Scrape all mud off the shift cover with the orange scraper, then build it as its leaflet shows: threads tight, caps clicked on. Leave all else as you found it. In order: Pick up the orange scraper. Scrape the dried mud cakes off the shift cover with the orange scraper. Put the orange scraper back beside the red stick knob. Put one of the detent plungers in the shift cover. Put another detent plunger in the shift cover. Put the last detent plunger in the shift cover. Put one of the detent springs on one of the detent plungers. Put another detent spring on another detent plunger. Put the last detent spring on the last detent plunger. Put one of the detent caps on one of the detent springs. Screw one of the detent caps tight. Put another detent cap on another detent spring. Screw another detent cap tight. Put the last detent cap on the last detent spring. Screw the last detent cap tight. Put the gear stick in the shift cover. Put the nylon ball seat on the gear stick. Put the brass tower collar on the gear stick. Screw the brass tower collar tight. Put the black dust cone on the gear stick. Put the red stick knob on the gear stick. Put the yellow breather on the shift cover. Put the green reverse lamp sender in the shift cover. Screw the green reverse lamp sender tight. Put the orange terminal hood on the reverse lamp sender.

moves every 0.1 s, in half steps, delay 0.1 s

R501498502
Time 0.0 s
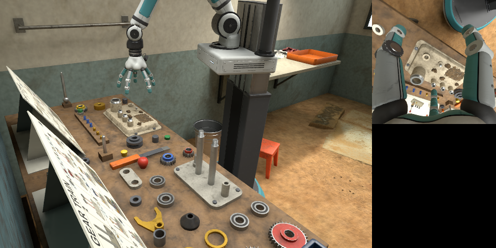C527 R444608566500600500524500403158t500410647i585472647m553573647r447573647l415472647e501461577

Ri502499499l498499499
Ri510497495l490497495
Ri519494489l481494489
Ri518494489l482494489
Ri516495489l484495489
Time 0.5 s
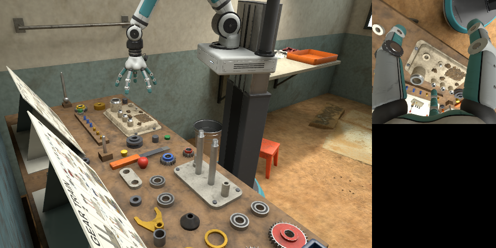C527 R444608566500600500524500403158t500410647i597468641m553573647r447573647l403468641e501461577

Ri512496490l488496490
Ri507498494l493498494
Ri505499496l495499496
hold
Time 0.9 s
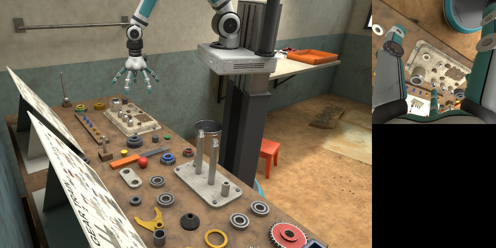C527 R444608566500600500524500403158t500410647i611464630m553573647r447573647l389464630e501461577

R502492487t500504500m498497500r502497500
R503482465500498500500t500507500m496494500r504494500
R500470439t500510500m494492500r506492500
R499460418500496500500t500510500m494492500r506492500
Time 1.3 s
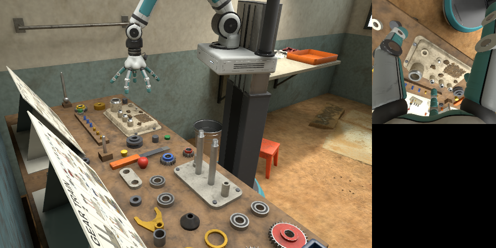C527 R444606562500600500525500403156t500414647i613464629m551570647r449570647l387464629e502461575

R499454407498494501500t500509500m494491500r506491500
R501452404t500507500m494491500r506491500
R499452405500496500500t500505500m494491500r506491500
R499452407500496500500t500505500m493491500r507491500
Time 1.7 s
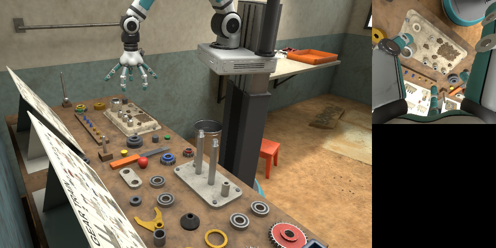C527 R444596539500600500528500404128t500427647i613464629m542558647r458558647l387464629e507459569

R500460422498496501500t500506500m493491500r507491500
R499470443t500507500m493491500r507491500
R500482468497498499500t500508500m493491500r507491500
R502492489t500508500m493491500r507491500
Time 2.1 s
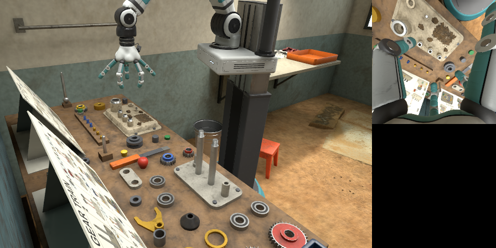C527 R443588523500600501530501405106t500434647i613464629m534547647r466547647l387464629e510459563

Rt500509500m493491500r507491500
R501498504t500509500m493490500r507490500
Rt500508500m493490500r507490500
Rt500509500m493490500r507490500
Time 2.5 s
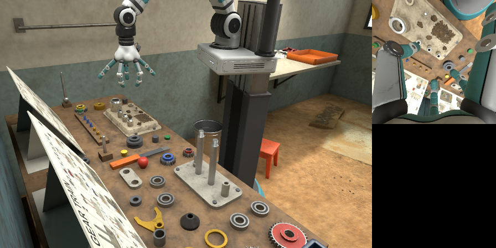C527 R443588522500600500531500405084t500443647i613464629m528538647r472538647l387464629e510459563

Rt500510500m493490500r507490500
R502496506t500511500m493490500r507490500
Rt500511499m496495499r504495499
Rt500511499m497495499r503495499
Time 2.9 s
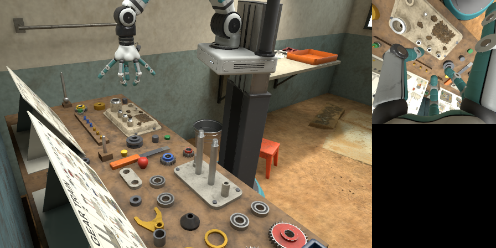C527 R443588523500600500531500405055t500457647i613464629m518525647r482525647l387464629e510459563

Rt500511500
Rt500509500m500499500r500499500
Rt500509496i497500502m494491496r506491496l503500502
R501502502t500501500i500499500m499500500r501500500l500499500
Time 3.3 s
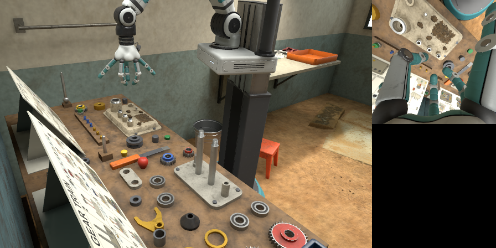C527 R443588523500600500531500405042t500469647i613464629m517522646r483522646l387464629e510459563

R501512502t500502501e499514498
R503526503t500506498i499500501m497497498r503497498l501500501e502528499
R503538503t500499501i500501500m502502501r498502501l500501500e500540500
R501546502t500500501e497544497
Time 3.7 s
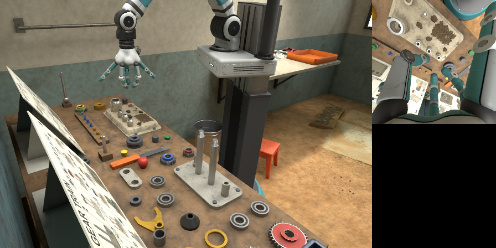C527 R444592523500600500531500405032t500474645i612463630m514519645r486519645l388463630e510462563

R501546502i501500499l499500499e495544498
R501540502m501502501r499502501e499542498
R501540504e500542500
R501540504e499542498
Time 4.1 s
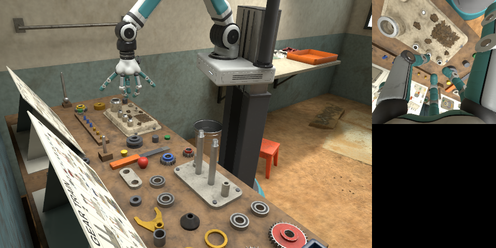C527 R443603523500600500531500405038t500472647i613464629m516522646r484522646l387464629e509472562

R503538501e499540498
R503536501e500540500
R501536504e500540500
R501532504e503538501
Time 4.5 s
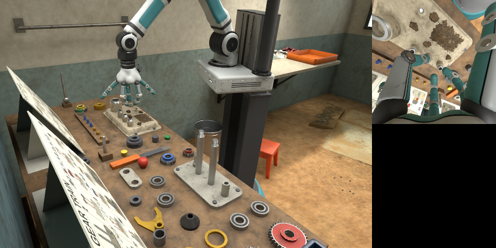C527 R443612523500600500531500405039t500473647i613464629m516522647r484522647l387464629e509481562

R501520502e505532502
hold
hold
hold
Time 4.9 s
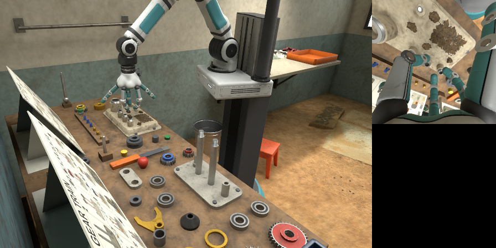C527 R443615523500600500531500405039t500473647i613464629m516522647r484522647l387464629e510487563

hold
hold
R515496476
R528492448
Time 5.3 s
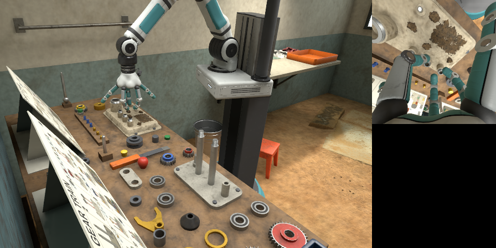C527 R444615522500600500531500405039t500473647i613464629m516522647r484522647l387464629e510487563

R530490422
R526494404
R520498393500500500500
R513500392
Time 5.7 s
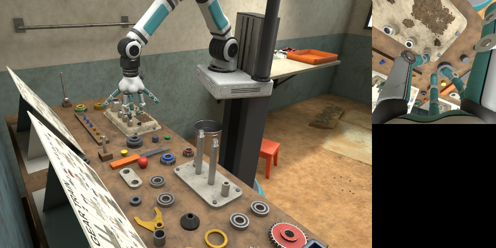C527 R449614506500600500531500405039t500473647i613464629m516522647r484522647l387464629e512488556

R507502394
R506504394
R501508394
R495510394
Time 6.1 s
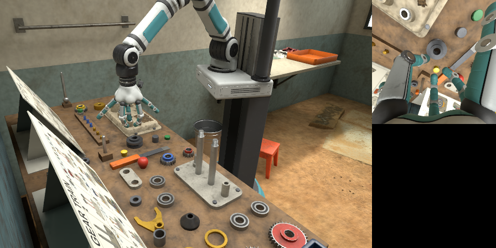C527 R451615479500600501531501405039t500473647i613464629m516522647r484522647l387464629e509496544

R490516393
R487522396
R479530404
R474534414
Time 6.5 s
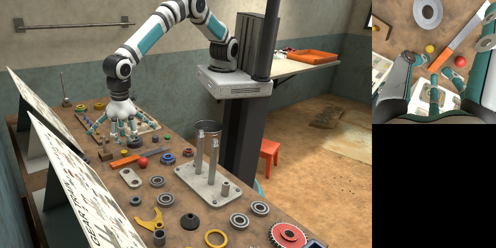C527 R448620455500600501531501405039t500473647i613464629m516522647r484522647l387464629e505511530

R471540440
R471540466
R481524488
R495506498
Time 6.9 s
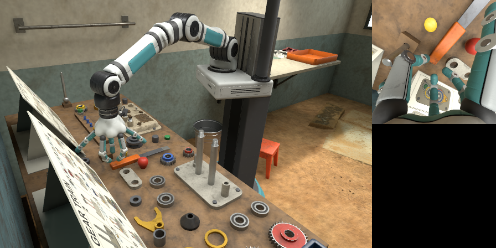C527 R442629443500600501531501405039t500473647i613464629m516522647r484522647l387464629e500532520

hold
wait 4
R501498504
hold
hold
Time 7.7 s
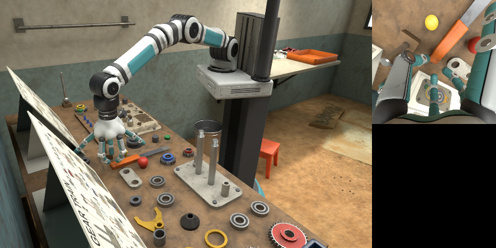C527 R442629442500600500531500405039t500473647i613464629m516522647r484522647l387464629e500533520

hold
R501508502
R499518503
R499526503
R501528502
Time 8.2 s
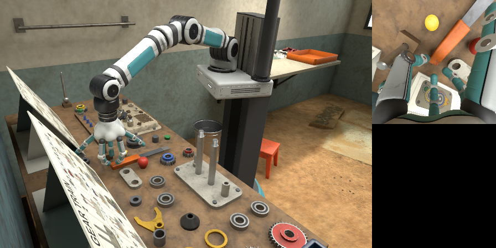C527 R441632442500600500531500405039t500473647i613464629m516522647r484522647l387464629e499534519

R503524503
R503516501t500502500m499499500r501499500
R501508502m500499500r500499500
R501502504t500508496i498501502m496494497r504494497l502501502
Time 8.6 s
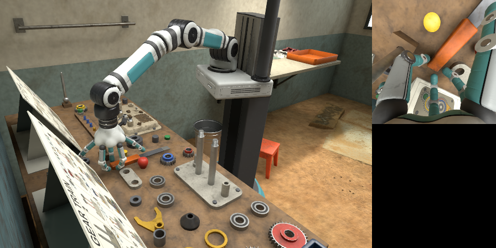C527 R441637442500600500531500405038t500473647i613464629m516522647r484522647l387464629e499538519

R501500504t500502500i501500500m500499500r501499500l499500500
R503502501t500502500m498497500r502497500
R503502501t500497501m501502501r503496501
Rr505493501
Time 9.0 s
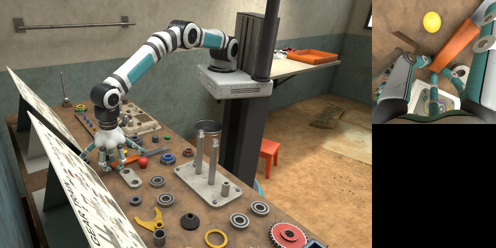C527 R441638442500600500531500405032t500477646i613464629m515520646r486520646l387464629e499538519

Rt500507497i500499500m497496498r503496498l500499500
Rt500522489i498500502m489484491r509488491l502500502
Rt500533478i495501504m482475482r514480481l505501504
Rt500525483i493503506m485478484r512484486l507503506
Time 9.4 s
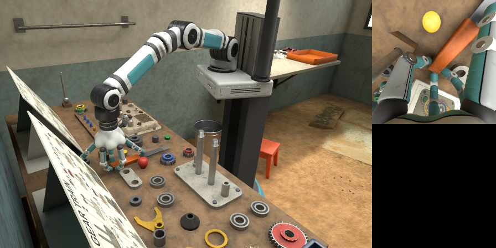C527 R441639442500600500531500405024t500480645i612464630m513519646r490513645l388464630e499538518

Rt500521486i492503507m485478485r510489491l508503507
Rt500522485i495502504m484476483r511490491l505502504
Rt500525482i496501503m482474480r513488489l503501502
Rt500528479m481472477r515486486
